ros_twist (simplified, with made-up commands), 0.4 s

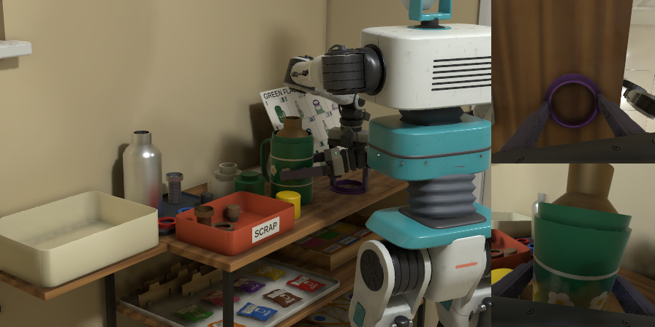R 470 174 94, 44 88 -18, 89 -45 0, 123. L 492 -54 17, 0 0 -100, -79 -62 0, 91. Base. Camera -1477 1136 725, 88 -38 -27, -40 -92 0

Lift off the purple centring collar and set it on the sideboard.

right_twist: {linear: {x: 0.000, y: 0.000, z: 0.000}, angular: {x: 0.00, y: 0.00, z: 0.00}}
right_gripper: {position: 0.113}
left_twist: {linear: {x: 0.000, y: 0.002, z: -0.002}, angular: {x: 0.00, y: 0.00, z: 0.00}}
left_gripper: {position: 0.106}
cmd_vel: {linear: {x: 0.000, y: 0.000}, angular: {z: 0.000}}
